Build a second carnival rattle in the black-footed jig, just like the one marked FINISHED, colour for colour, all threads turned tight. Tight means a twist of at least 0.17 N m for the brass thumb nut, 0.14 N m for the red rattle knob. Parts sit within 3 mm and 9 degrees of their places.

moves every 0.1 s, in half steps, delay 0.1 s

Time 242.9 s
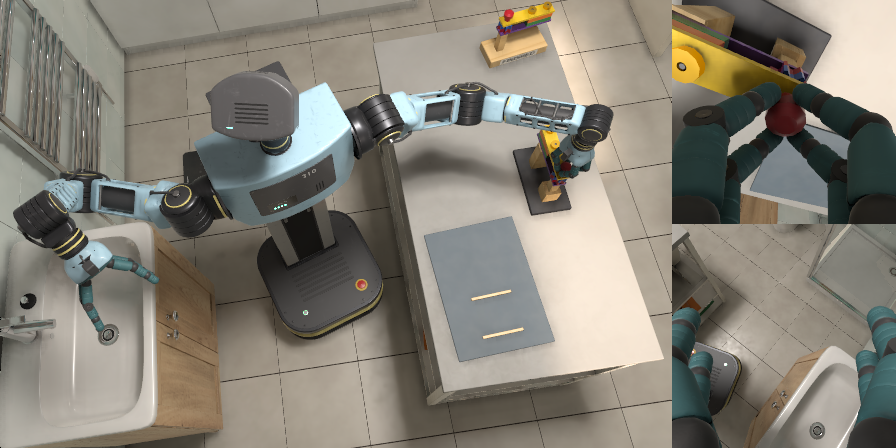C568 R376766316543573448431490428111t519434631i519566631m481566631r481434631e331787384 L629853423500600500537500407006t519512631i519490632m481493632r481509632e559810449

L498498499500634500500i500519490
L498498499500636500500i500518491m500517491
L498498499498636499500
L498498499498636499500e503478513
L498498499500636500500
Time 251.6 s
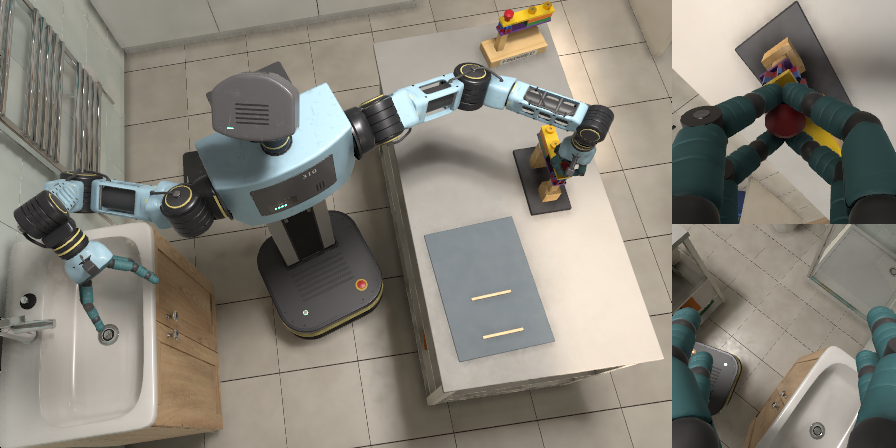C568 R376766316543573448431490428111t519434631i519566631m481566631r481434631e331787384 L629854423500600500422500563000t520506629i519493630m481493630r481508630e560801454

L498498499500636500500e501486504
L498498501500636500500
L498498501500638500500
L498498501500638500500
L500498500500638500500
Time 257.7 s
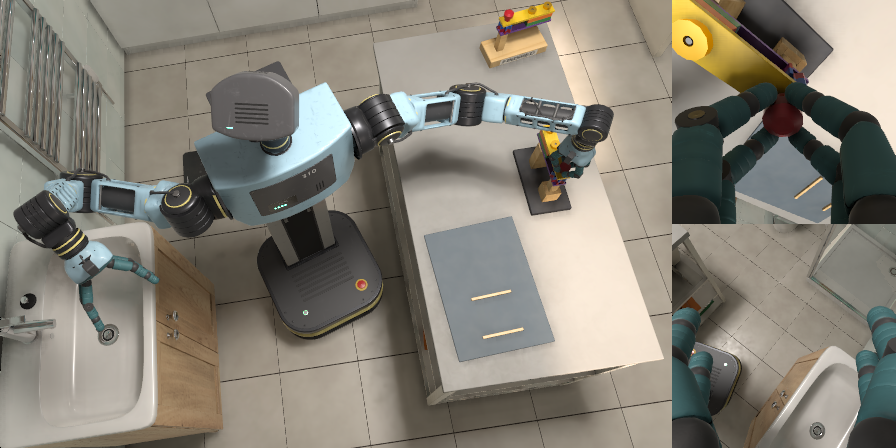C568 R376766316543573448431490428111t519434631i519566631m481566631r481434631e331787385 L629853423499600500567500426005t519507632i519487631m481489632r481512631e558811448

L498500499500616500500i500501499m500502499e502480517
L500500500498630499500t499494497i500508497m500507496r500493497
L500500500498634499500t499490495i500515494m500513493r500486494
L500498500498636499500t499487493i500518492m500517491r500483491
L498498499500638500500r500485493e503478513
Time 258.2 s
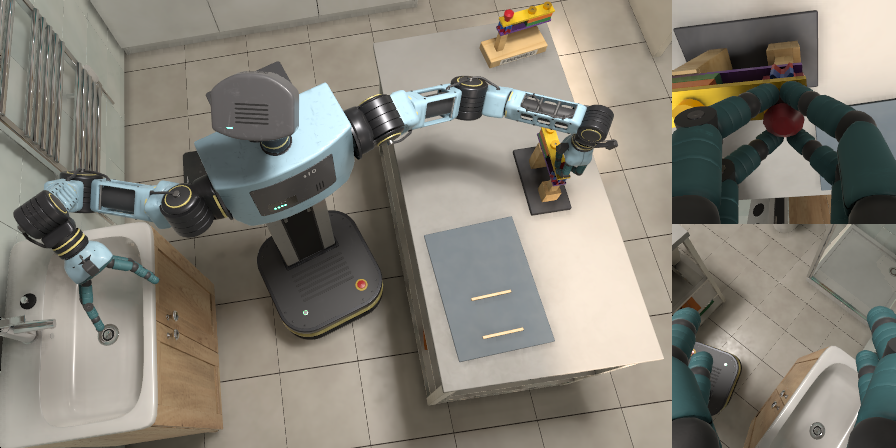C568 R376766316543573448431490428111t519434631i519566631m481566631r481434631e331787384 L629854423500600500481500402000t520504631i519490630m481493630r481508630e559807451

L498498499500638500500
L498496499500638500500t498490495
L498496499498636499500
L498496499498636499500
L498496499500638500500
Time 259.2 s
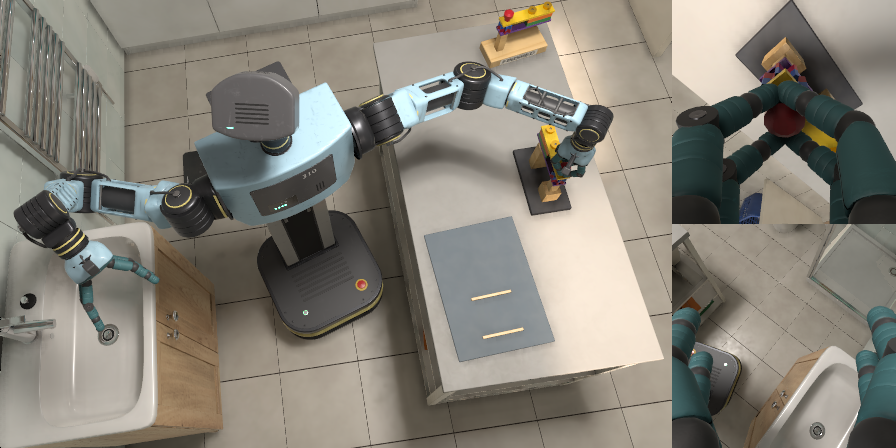C568 R376766316543573448431490428111t519434631i519566631m481566631r481434631e331787384 L629854423501600500429501571000t521503630i519490630m481495630r481507629e560801455

L498498499500638500500
L498498499502638501500e503482503
L498498499502636501500
L498498499500636500500
L498498499500636500500
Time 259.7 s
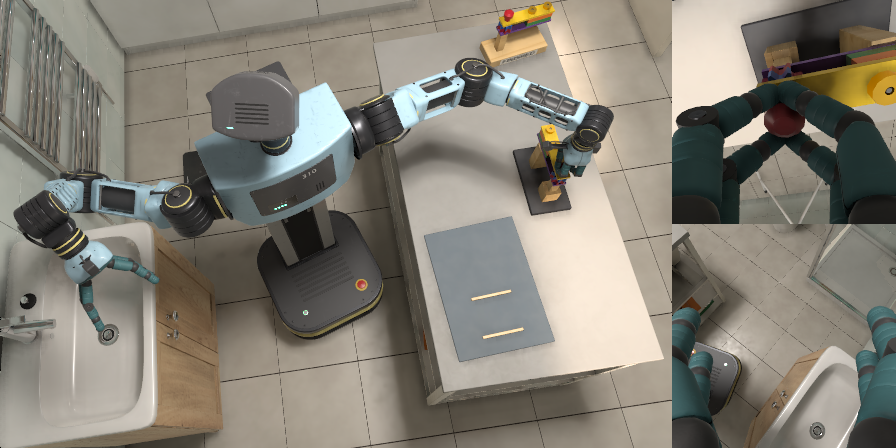C568 R376766316543573448431490428111t519434631i519566631m481566631r481434631e331787385 L629854423500600500529500596000t521503630i519490630m481495629r481507629e560798455

L499498502500638500500
L500498500500638500500
L498498499500634500500e501488502
L498498499500616500500
L498498499501592498500
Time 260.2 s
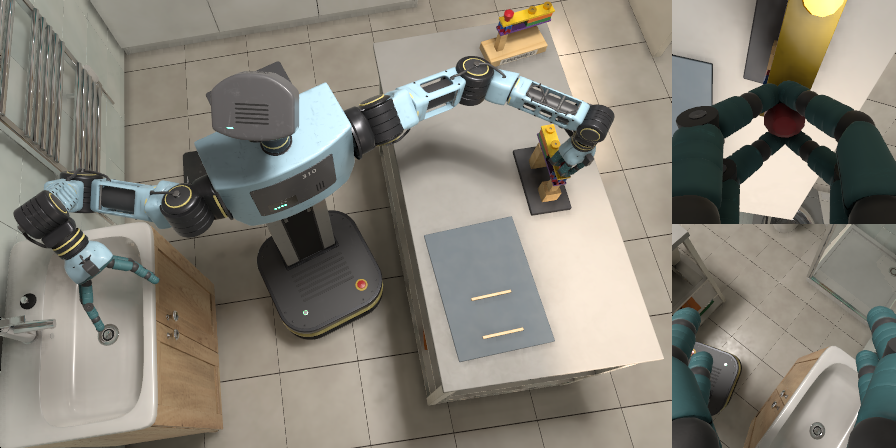C568 R376766316543573448431490428111t519434631i519566631m481566631r481434631e331787384 L629854423500600500598500521000t521503630i519490630m481495629r481507629e560796455

L498496499500556500500
L498496499500526500500
hold
hold
L498498499
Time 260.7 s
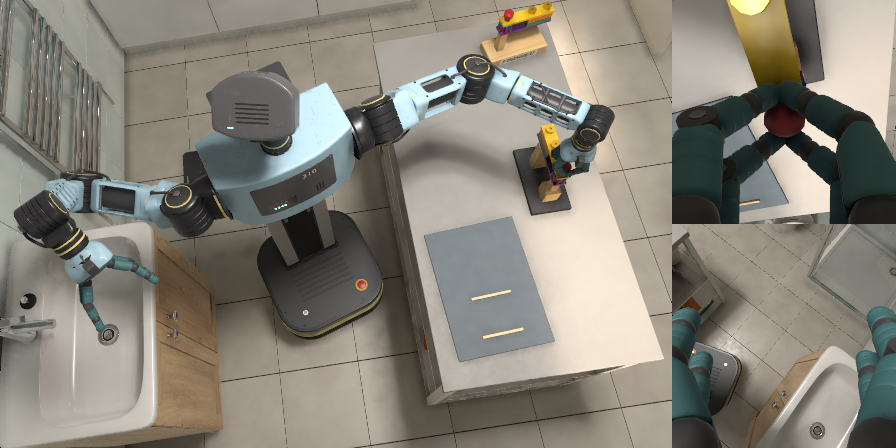C568 R376766316543573448431490428111t519434631i519566631m481566631r481434631e331787384 L629854423500600500599500488000t521503630i519490630m481495629r481507629e561796455

Lt499490495r500487494
L498498499500494500500t499496497i500510495m500508496r500493496
L498498499500486500500t499507500i500500499m500496500r500503500
L498498499500464500500t498514501i500493501m500488501r500510501
L498498499501440498500t498514502i500491502m500487502r500510502
L500498500501410498500t498513502i500491502m500488502r500510502
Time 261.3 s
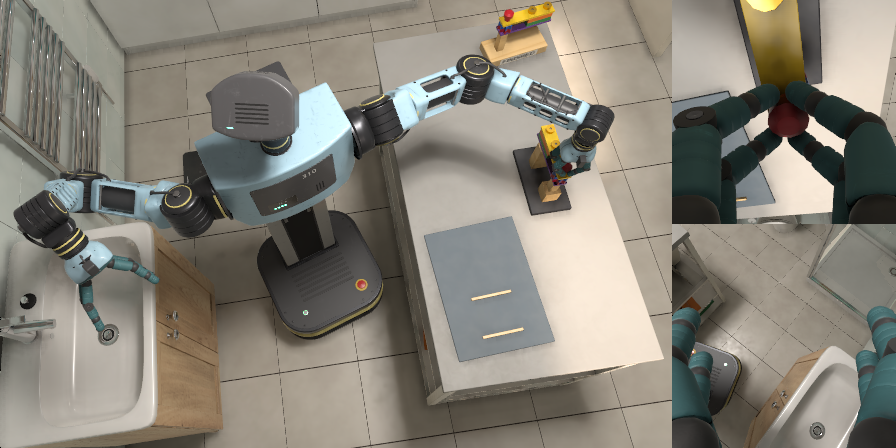C568 R376766316543573448431490428111t519434631i519566631m481566631r481434631e331787384 L629854423500600500600500508013t520515631i519486631m481486630r481515630e560797455

L500498500500388500500t499505500i500496501m500495501r500505501e500500500
L500498500500376500500t499501500r500501500
L498500499500372500500t500498500
L498500499500370500500m500501500
L498500499500370500500
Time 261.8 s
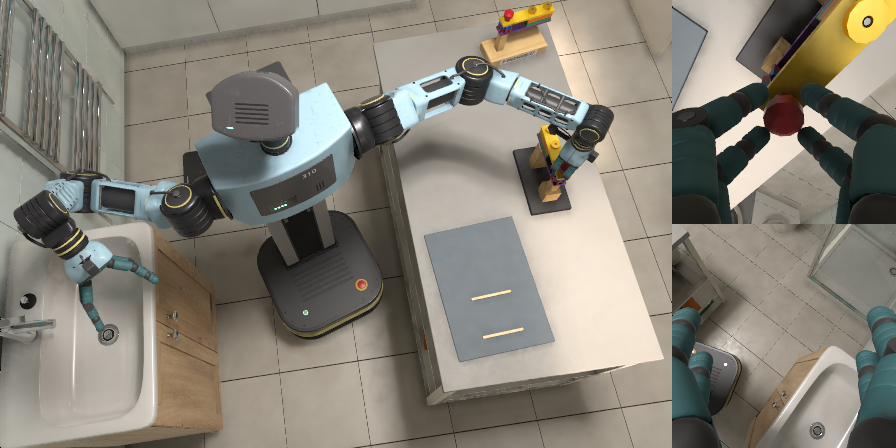C568 R376766316543573448431490428111t519434631i519566631m481566631r481434631e331787384 L629854423501600500552500585020t519518631i519482631m481481631r481519631e560798455

L498498501500370500500e501504498
L498498499500370500500
L500498500500370500500
L500500500500370500500
L500500500500372500500
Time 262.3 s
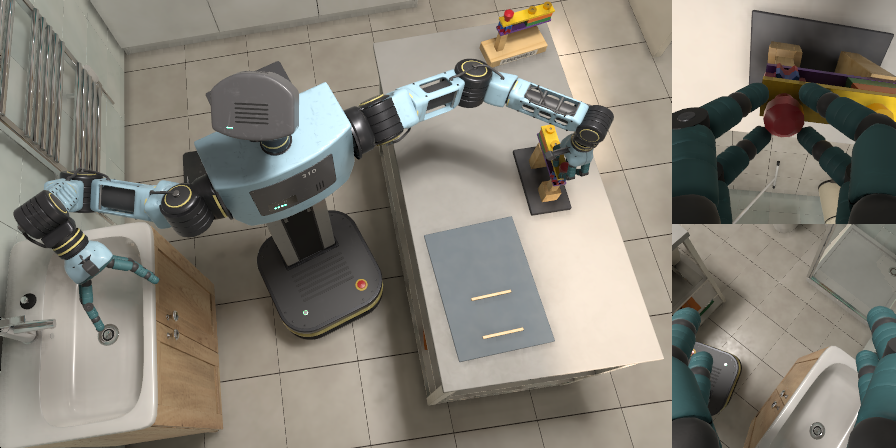C568 R376766316543573448431490428111t519434631i519566631m481566631r481434631e331787385 L630854423500600500454500589020t519518631i519482631m481482631r481518631e560800454

L498500499500372500500e499508498
L498498499500370500500
L498498499498370499500
L498498499498370499500
L498500499501372498500e499510498
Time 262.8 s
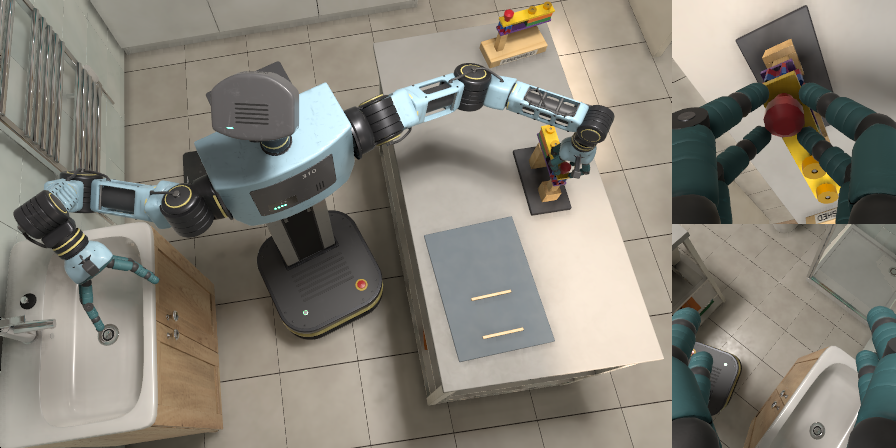C568 R376766316543573448431490428111t519434631i519566631m481566631r481434631e331787384 L629854423500600500400500507020t519518631i519482631m481482631r481518631e560802453

L498500499502372501500
L498500499500370500500
L498498499500370500500
L498498499501370498500
L500498500501372498500e498514493
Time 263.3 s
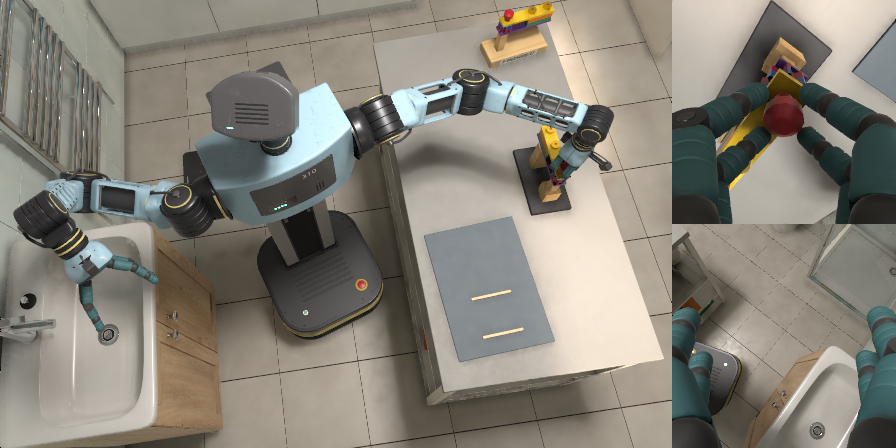C568 R376766316543573448431490428111t519434631i519566631m481566631r481434631e331787384 L629854423500600500442500419020t519518631i519482631m481482631r481518631e559805452

L498500499500372500500
L498500499500370500500
L499500498500374500500
L498500499502392501500e501512490
L500498500502418501500
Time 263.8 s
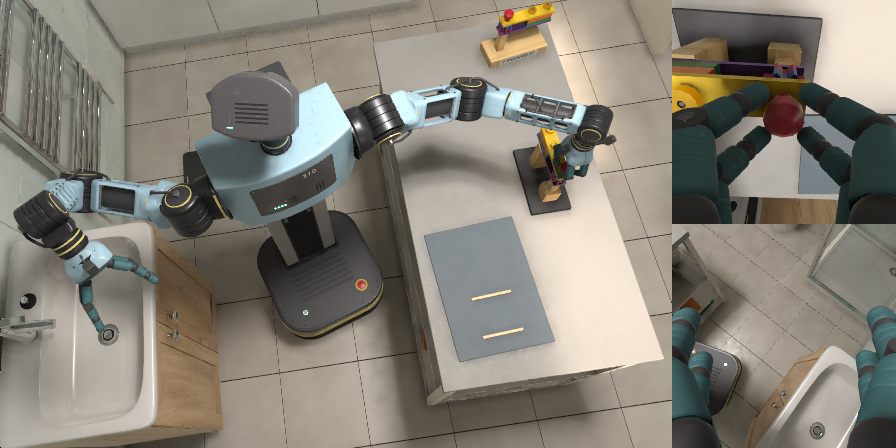C568 R376766316543573448431490428111t519434631i519566631m481566631r481434631e331787385 L629854423500600500535500406020t519518631i519482631m481482631r481518631e559809449

L500498500500452500500
L498498499500478500500
hold
hold
hold
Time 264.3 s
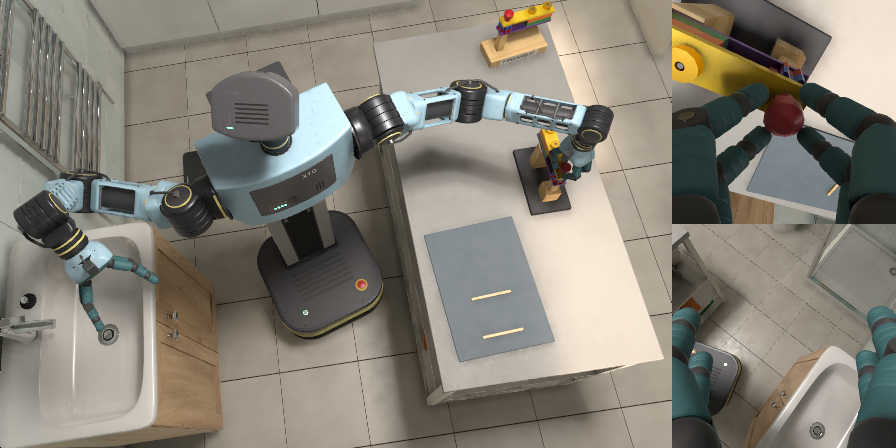C568 R376766316543573448431490428111t519434631i519566631m481566631r481434631e331787384 L629854423500600500554500416020t519518631i519482631m481482631r481518631e559810449

L500500500500502500500t500494500i500506500m500506500r500495500
hold
L498500499500502500500t500494500i500506500m500506500r500495500
L498500499500504500500t500494500i500506500m500506500r500495500
L498500499500506500500t500494500i500506500m500506500r500495500
L498498499500512500500t500500499i500504499m500501499r500495500
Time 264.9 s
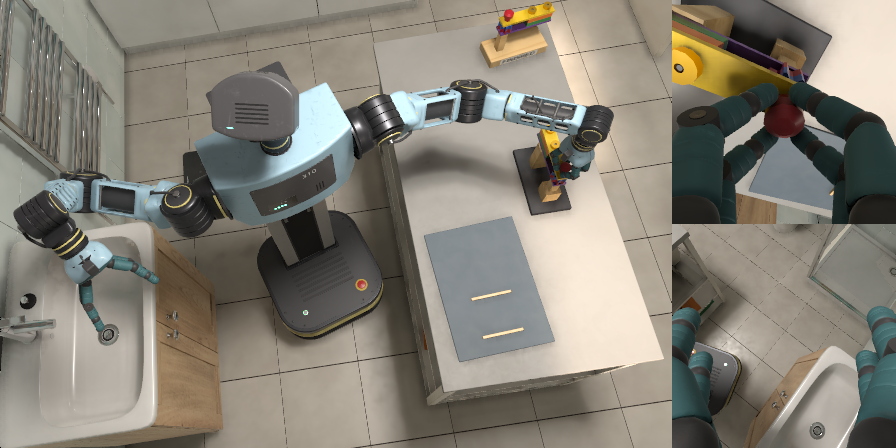C568 R376766316543573448431490428111t519434631i519566631m481566631r481434631e331787384 L629854423499600500552500415004t519510632i519489632m481489632r481512631e559810449

L498498499500532500500t500495498i500507497m500507497r500495498
L500500500500556500500t499489495i500515492m500516492r500486493
L500498500500586500500t499484492i500523487m500524487r500478488
L500498500498608499500t499485492i500522487m500523487r500478487
L498496499498620499500i500522488m500522488e500480515
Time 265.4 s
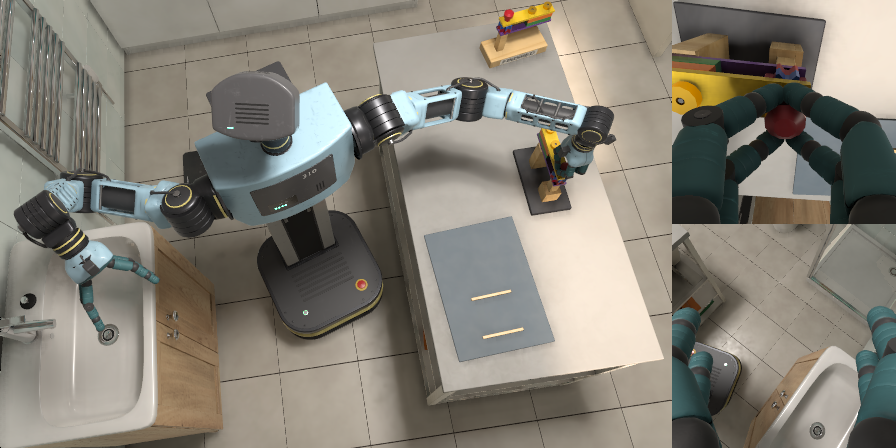C568 R376766316543573448431490428111t519434631i519566631m481566631r481434631e331787384 L630854423499600500505500400000t520506630i519493630m481494630r481508630e559808450

L498496499498624499500r500479489
L498496499500626500500
L498496499500628500500
L498496499498628499500
L498498499498626499500e501484511
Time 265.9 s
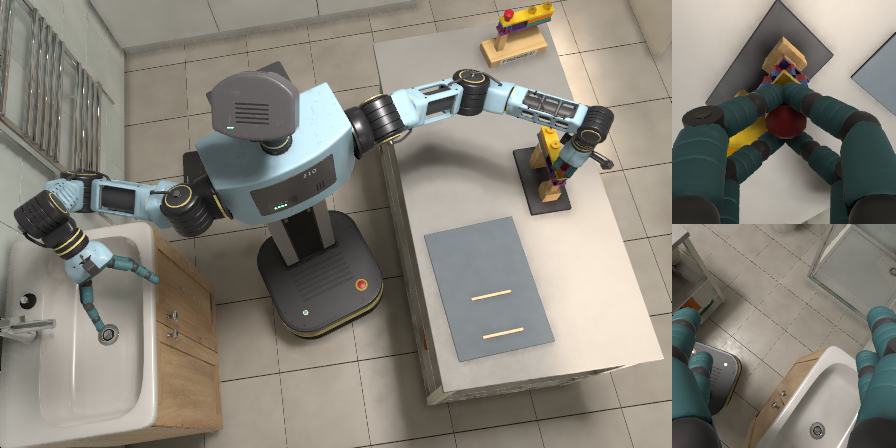C568 R376766316543573448431490428111t519434631i519566631m481566631r481434631e331787385 L630854423500600500419500441000t520505630i519493630m481494630r481508630e559804452

L498498499500626500500
L498498499500626500500
L498496499500626500500
L498498499500626500500
L498498499500628500500
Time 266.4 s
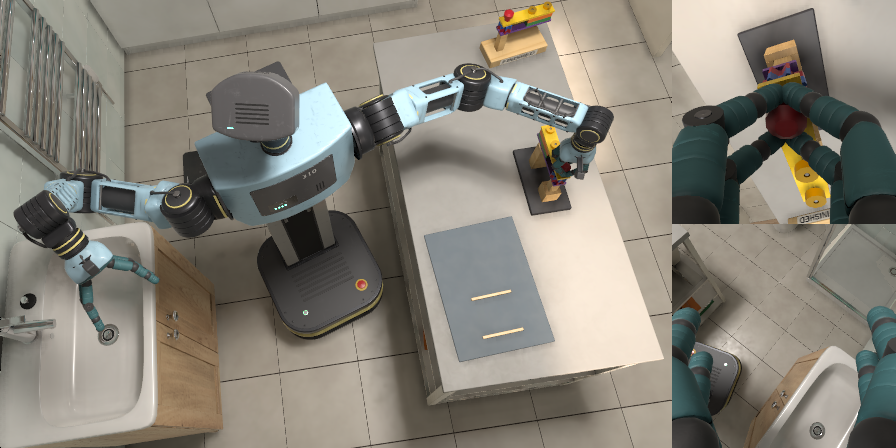C568 R376766316543573448431490428111t519434631i519566631m481566631r481434631e331787384 L630854423500600500406500535000t520505630i519493630m481494630r481508630e560802454

L498498499500628500500e503484505
L498496501500626500500
L498496501499624502500
L498498499500614500500
L498498499500600500500
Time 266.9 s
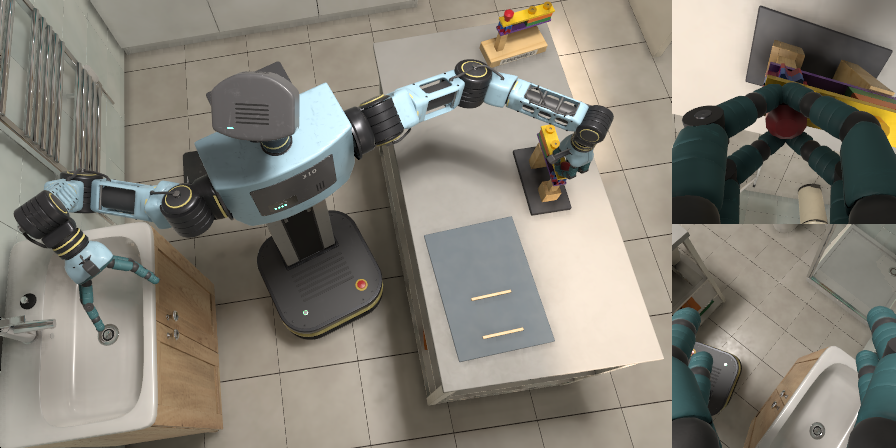C568 R376766316543573448431490428111t519434631i519566631m481566631r481434631e331787384 L630854423500600500477500597000t520505630i519493630m481494630r481508630e560799455

L498498499500580500500
L498498501500562500500
L498498501500538500500
L498498499502518501500
hold
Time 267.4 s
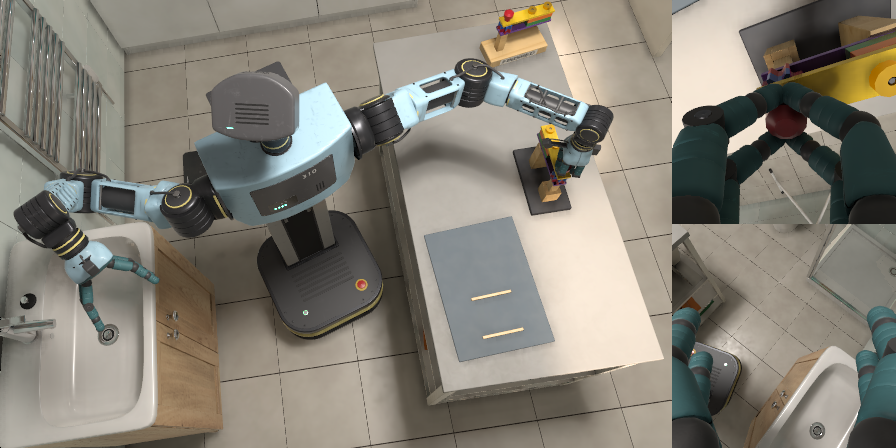C568 R376766316543573448431490428111t519434631i519566631m481566631r481434631e331787384 L629854423500600500521500598000t520505630i519493630m481495630r481508630e560799455

hold
hold
L498498501500510500500
L498498501500520500500
L498498501500526500500
